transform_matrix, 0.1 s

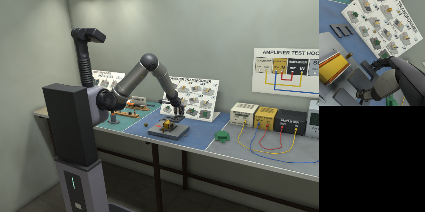R 440 -343 117, -1 0 -100, 100 0 -1, 59, tips 12 5 104, 20 76 105, 5 76 105, -8 36 47. Base. Camera -918 -1066 766, 79 50 -35, 51 -85 -6
matrix: -0.001 1.000 -0.012 0.440 1.000 0.001 -0.004 -0.343 -0.004 -0.012 -1.000 0.117; gripper: 0.059; thumb: 0.012 0.005 0.104; index: 0.020 0.076 0.105; middle: 0.005 0.076 0.105; ring: -0.008 0.036 0.047
base: 0.000 0.000 0.000

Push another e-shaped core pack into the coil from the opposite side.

matrix: -0.001 1.000 -0.016 0.442 1.000 0.001 -0.010 -0.344 -0.010 -0.016 -1.000 0.068; gripper: 0.044; thumb: 0.013 0.026 0.102; index: 0.020 0.065 0.105; middle: 0.005 0.065 0.104
